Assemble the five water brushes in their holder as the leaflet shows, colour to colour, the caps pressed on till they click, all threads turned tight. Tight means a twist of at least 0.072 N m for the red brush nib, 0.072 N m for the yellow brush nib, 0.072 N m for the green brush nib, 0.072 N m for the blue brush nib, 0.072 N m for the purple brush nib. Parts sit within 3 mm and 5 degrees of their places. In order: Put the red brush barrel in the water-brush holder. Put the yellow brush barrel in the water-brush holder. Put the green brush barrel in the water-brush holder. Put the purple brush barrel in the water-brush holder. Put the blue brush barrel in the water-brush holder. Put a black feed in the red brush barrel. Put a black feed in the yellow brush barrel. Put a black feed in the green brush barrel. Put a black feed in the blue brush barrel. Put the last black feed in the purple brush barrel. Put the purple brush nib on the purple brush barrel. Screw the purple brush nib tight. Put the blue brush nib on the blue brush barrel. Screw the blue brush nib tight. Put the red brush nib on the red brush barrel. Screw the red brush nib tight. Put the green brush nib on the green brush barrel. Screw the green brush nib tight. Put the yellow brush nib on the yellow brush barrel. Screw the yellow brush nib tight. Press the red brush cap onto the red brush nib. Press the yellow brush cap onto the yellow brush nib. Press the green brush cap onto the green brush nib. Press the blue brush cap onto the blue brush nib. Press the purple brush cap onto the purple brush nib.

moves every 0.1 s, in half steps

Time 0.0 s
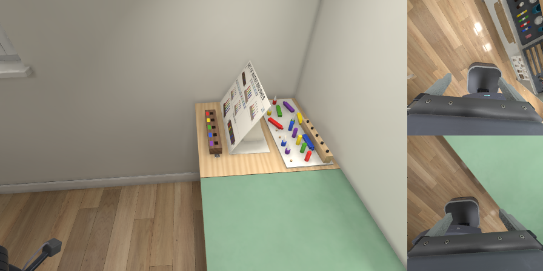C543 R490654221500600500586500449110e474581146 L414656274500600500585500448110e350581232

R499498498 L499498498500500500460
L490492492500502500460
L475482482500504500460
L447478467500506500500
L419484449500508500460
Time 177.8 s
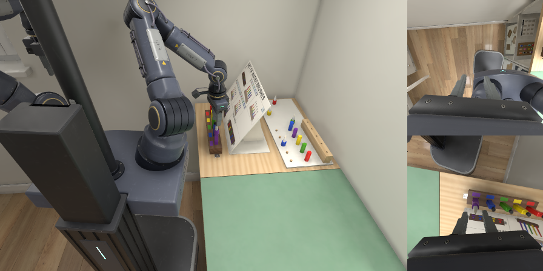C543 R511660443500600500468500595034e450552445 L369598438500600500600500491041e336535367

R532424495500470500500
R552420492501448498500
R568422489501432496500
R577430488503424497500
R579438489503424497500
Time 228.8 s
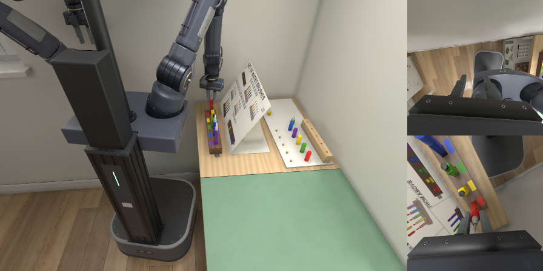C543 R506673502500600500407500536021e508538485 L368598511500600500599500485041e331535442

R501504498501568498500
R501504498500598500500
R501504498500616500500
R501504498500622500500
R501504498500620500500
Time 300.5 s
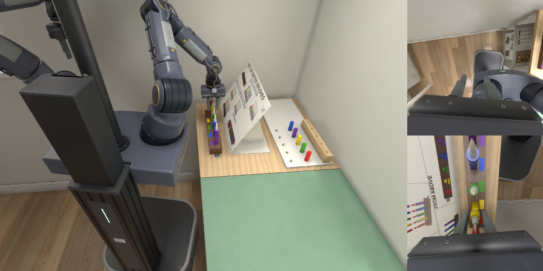C543 R508675488500600500403500476031e456558480 L371598471500600500599500485041e333535403

R499498498502380501500e536472486
R501498498500382500500
R499500498500382500500
R499498498500382500500
R501498496500382500500
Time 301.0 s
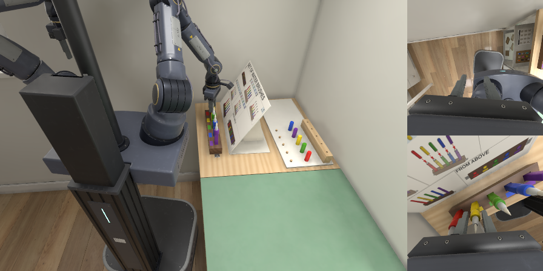C543 R507675487500600500476500403031e467550475 L371598471500600500599500485041e333535403

R501498496500380500500
R501498496500380500500e543482482
R501498498500380500500
R501500498500380500500
R501498498500382500500
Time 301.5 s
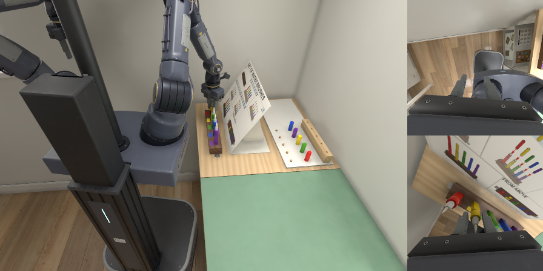C543 R507674487500600500576499435031e480545470 L371598471500600500599500485041e333535403

R501498496500382500500
R501498496500380500500
R501498498500382500500
R501498498500382500500
R501500498500382500500
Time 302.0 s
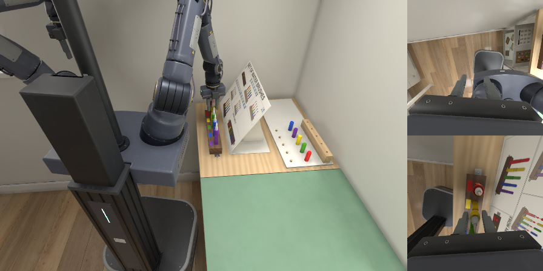C543 R508674487500600500596500527031e492542464 L371598471500600500599500485041e333535403

R501500498500382500500e532500485
R501498498500382500500
R500498500500382500500
R500498500500386500500
R501498498500400500500
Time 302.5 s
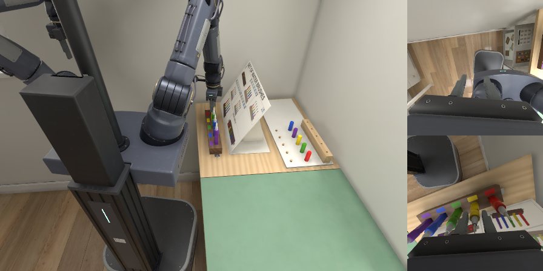C543 R508674487500600500509500600031e501543460 L371598471500600500599500485041e333535403

R501496498502424501484
R501498498502456501500
hold
hold
R499500498
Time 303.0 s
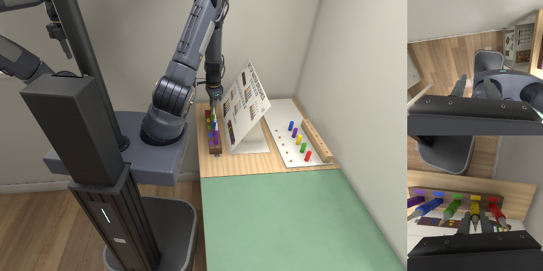C543 R508674487500600501473499596021e505543457 L371598471500600500599500485041e333535403

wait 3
R499500498500500500490
hold
hold
R501500498498534499500
R499500498498570499500
R499500498500598500500e465498521
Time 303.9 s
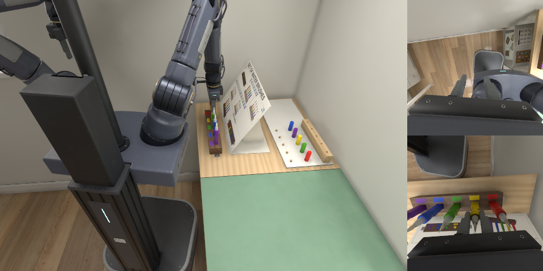C543 R508674487500600501498499600021e503542459 L371598471500600500599500485041e333535403

R499500498500612500500
R499500498500618500500
R499500498500620500500
R499500498500618500500
R499500498499620502500
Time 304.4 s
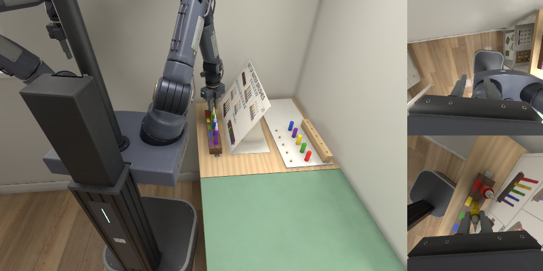C543 R508674487501600500587499550021e492542464 L371598471500600500599500485041e333535403

R498500499500618500500e458506521
R498500499500616500500
R498500499502620501500e454510522
R498500499502618501500
R500500500500620500500
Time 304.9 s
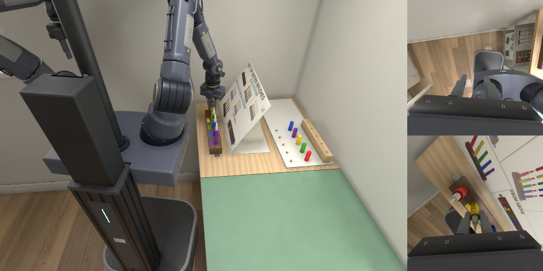C543 R507674487500600499590499456021e481544469 L371598471500600500599500485041e333535403

R500500500500620500500
R500500500500620500500
R500500500501618498500
R500502500501618498500
R501502498501618498500e451528523
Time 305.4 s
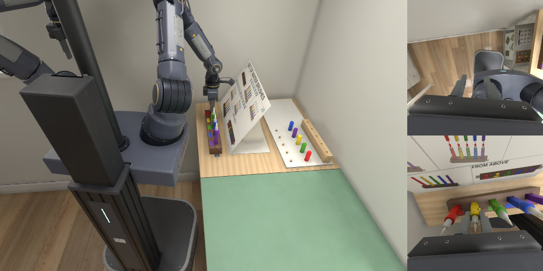C543 R507674487500600499489499401021e468549475 L370598471500600500599500485041e333535403

R502500499500618500500
R502500499500620500500
R502502499501620498500e455534518
R501502498501618498500
R501502496501620498500
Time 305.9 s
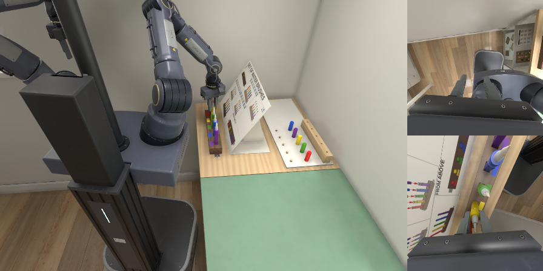C543 R507674488499600500407499464021e457557480 L370599471500600500599500485041e333535403

R503500497500618500500e465532512
R503500497500620500500
R501502496498618499500
R501502496498622499500e472530510
R501500496498616499500
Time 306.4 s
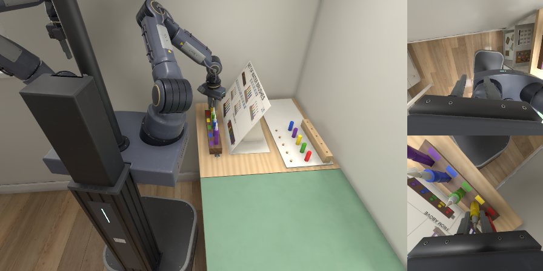C543 R508675488499600501418499557021e449565482 L370598471500600500599500485041e333535403

R499500496498600499500
R499502496500576500510
R499500496500548500500e489514503
R499500498500522500500
hold
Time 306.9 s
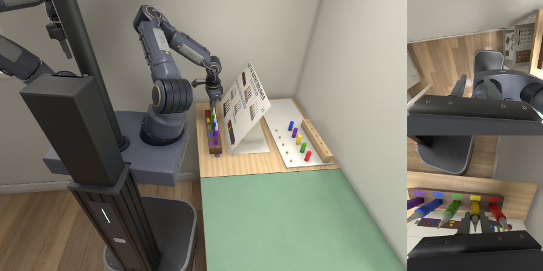C543 R508675487500600501476499597026e446569483 L371599471500600500599500485041e333535403

hold
hold
hold
hold
hold
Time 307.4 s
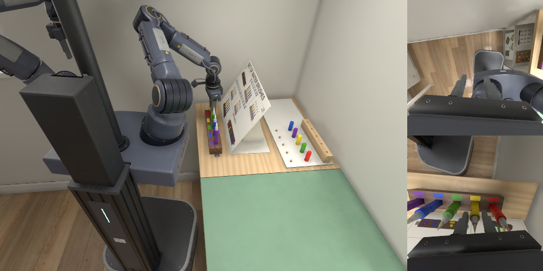C543 R508675487500600501476499597031e446569483 L370598471500600500599500485041e333535403

R501500498500466500500
R501500498500430500500
R501498498500402500500e520482496
R501498498500388500500
R501500498500380500500e523476494
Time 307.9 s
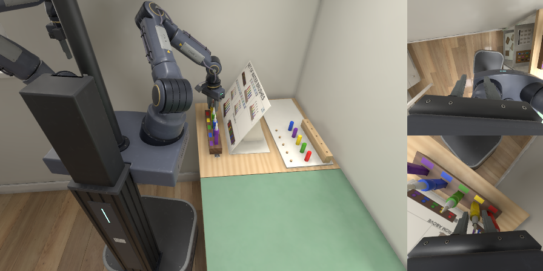C543 R508675487500600500429500571031e449565482 L371598471500600500599500485041e333535403

R500498500500382500500
R498498499500380500500
R499500498500382500500e530474490
R501500496499380502500
R501498498499378502500e535472488
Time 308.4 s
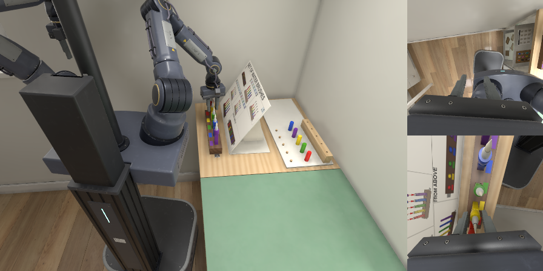C543 R507675487500600499409499459031e457558480 L370598471500600500599500485041e333535403

R501498498502380501500
R499498498502380501500
R499498498500382500500e539474482
R501498498500382500500
R501500496500382500500
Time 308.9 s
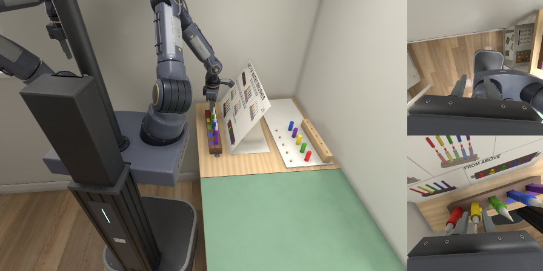C543 R507675487500600499495499400031e468550475 L370599471500600500599500485041e333535403

R501500496500380500500
R499498496500382500500e543482482
R499498498500382500500
R501498498500382500500
R502498499500382500500
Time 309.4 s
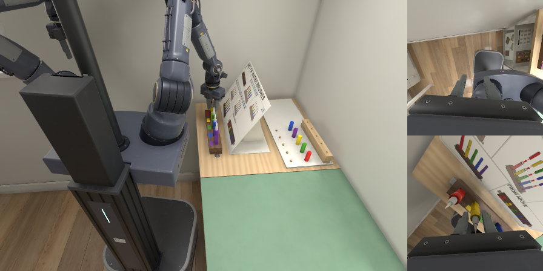C543 R507675487501600499587499450031e481545470 L371598471500600500599500485041e333535403

R501498498500380500500
R501500498500380500500
R501500498500382500500
R501498498500380500500e537496482
R501498498500382500500
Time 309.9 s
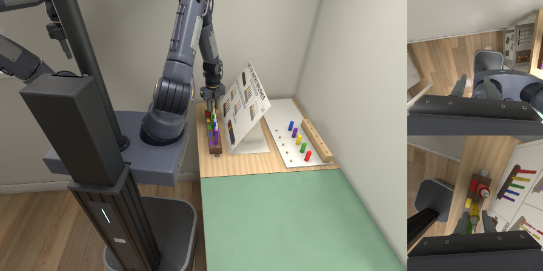C543 R508675487501600500584499555031e493543464 L371598471500600500599500485041e333535403

R501498498500382500500
R501500498500382500500
R501498498500384500500
R501498498500402500500e527502485
R501496498500422500484
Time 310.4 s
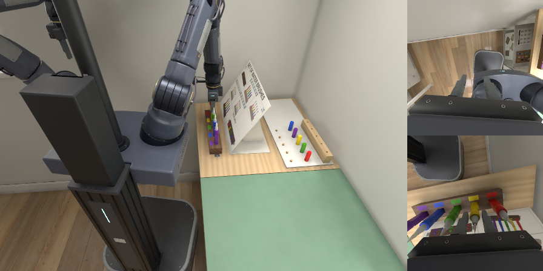C543 R508675487500600500495500600031e502543460 L371598471500600500599500485041e333535403

R500498500500456500500
R500500500
hold
hold
hold
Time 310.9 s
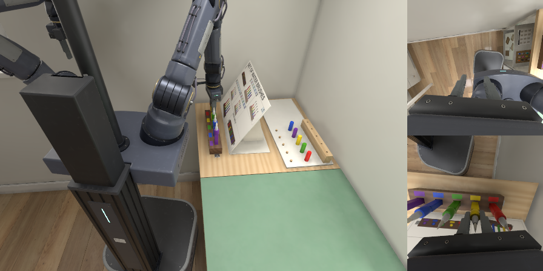C543 R508675487500600500476500597021e504543459 L371598471500600500599500485041e333535403

hold
hold
R499500498500532500490
R499500496500568500500
R499500496500596500500
R499500498500610500500
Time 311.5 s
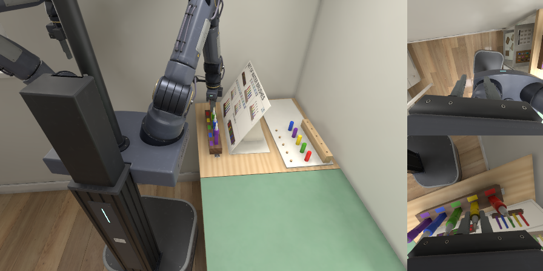C543 R508675487500600501528499596021e500543461 L371598471500600500599500485041e333535403

R499500498500614500500e458500521
R499500498500616500500
R499500498500614500500
R498500499500612500500
R498500499500618500500
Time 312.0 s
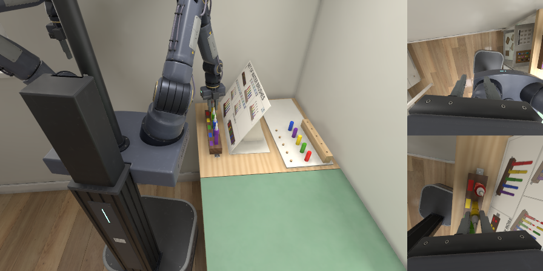C543 R508675487501600500598499522021e490543466 L371598471500600500599500485041e333535403

R498500499500616500500e458508521
R498500499502614501500
R498500499502614501500
R500500500502616501500e454514522
R500500500500616500500
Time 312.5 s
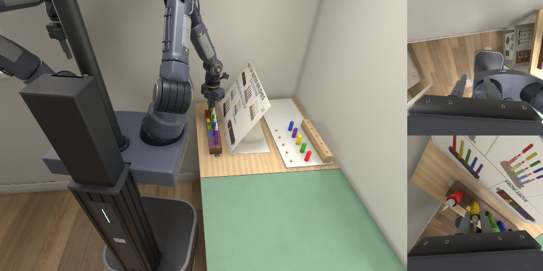C543 R507675487500600499566499425021e479545471 L371598471500600500599500485041e333535403

R500500500500616500500
R500500500501614498500
R500500500501616498500
R500500500500616500500
R502500499500616500500e454530520
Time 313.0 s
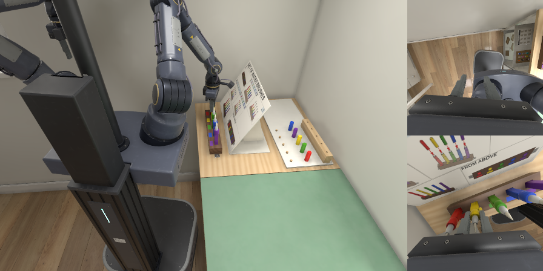C543 R507675487499600499478499402021e466551476 L370598471500600500599500485041e333535403

R502500499501618498500
R501500498501616498500
R501500498501614498500
R502500499500618500500e464532516
R503500497500616500500
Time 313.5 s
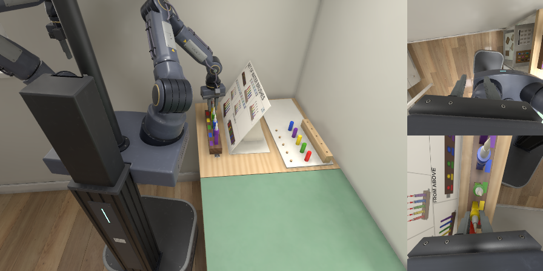C543 R508675488499600500401499483021e456559480 L371598471500600500599500485041e333535403

R501500496500618500500
R501500496501614498500e470526508
R501500496498600499500
R501500498498588499500
R501500498498570499500e482520505
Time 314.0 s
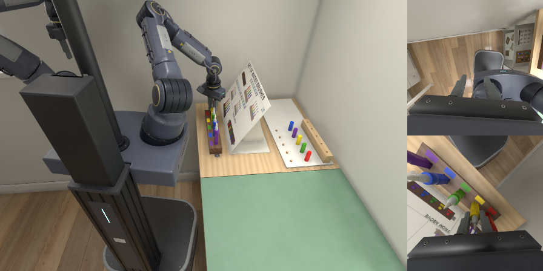C543 R508675487500600500425500566021e450565483 L371598471500600500599500485041e333535403

R501500498500556500500
R499500498500542500500
R499500498500532500500
R499500498500518500500
hold
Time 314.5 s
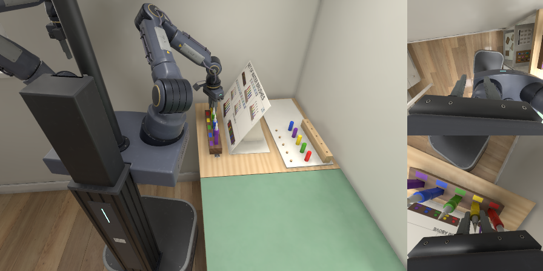C543 R508675487500600500447500585021e448567483 L371598471500600500599500485041e333535403

hold
R501500498500500500513
hold
hold
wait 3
R501496498
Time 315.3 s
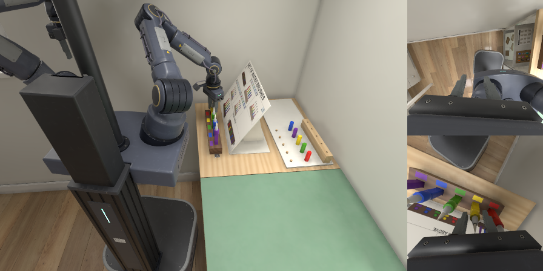C543 R508675487500600500447500585034e448567483 L370598471500600500599500485041e333535403

R501480498
R501462498
R499452498e483476480
R499448498e481476480
R501446498e484476478
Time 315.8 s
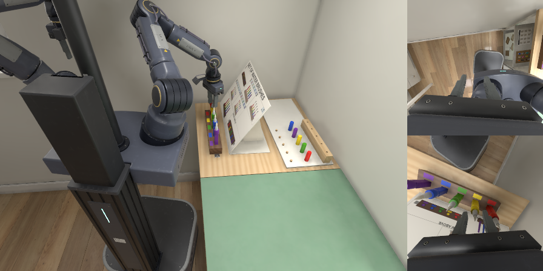C543 R508666487500600500447500585034e444562479 L370598471500600500599500485041e333535403

R502446494e489474476
R503444482499498502500e492470472
R507442464499496504500e500466473
R511456430496490507500
R516474400493484510500
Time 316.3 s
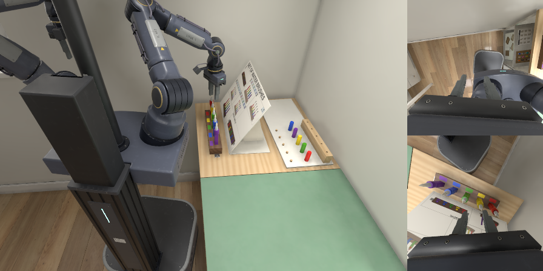C543 R509652480497600499444499583034e444553472 L370598472500600500599500485041e333535403

R521494383490482512500
R529502377490480512500
R538506380491478508500
R552506382494476506500
R567506391497476503500
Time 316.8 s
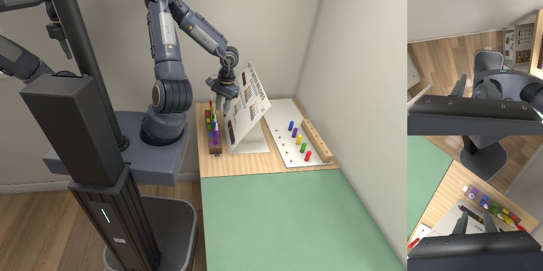C543 R518652449489599491429499571034e465545470 L370598471500600500599500485041e333535403

R578504400498476499500
R589502412501474496500
R599500421504474495500
R609498431506474494500
R616498441509476492500
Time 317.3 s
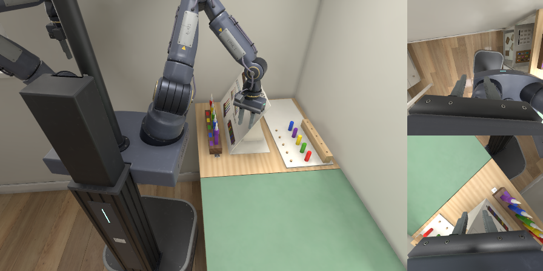C543 R542653427493599491415499553034e496541460 L371598471500600500599500485041e333535403

R617504452511478493500
R618510461511482493500
R620518469508486494500e593546476
R619526480506488495500
R617536494505494497500
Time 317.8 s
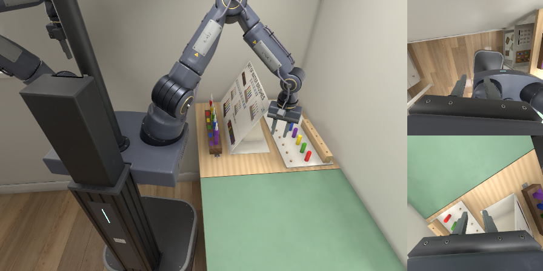C543 R573657417499600498408500538034e522550451 L371598471500600500599500485041e333535403

R614544503503498497500
R613552513503502497500
R606558522501504498500
R597566525500506500500
R581568522501506498500
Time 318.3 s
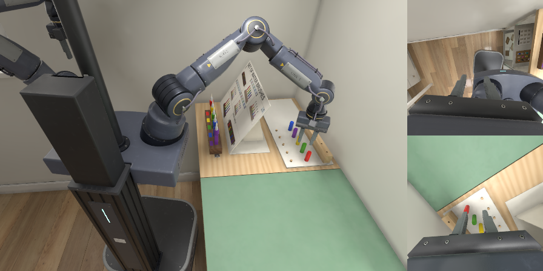C543 R602671421499600500408499539034e541574449 L371598471500600500599500485041e333535403

R556564515501506498500
R529552509
R508530507
R501510504
hold
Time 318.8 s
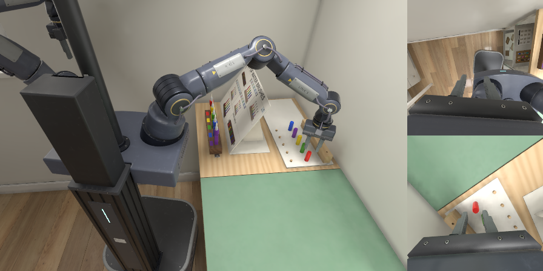C543 R611682423500600500409500542034e546586447 L371598471500600500599500485041e333535403

hold
hold
hold
R496496499
hold
R496496499
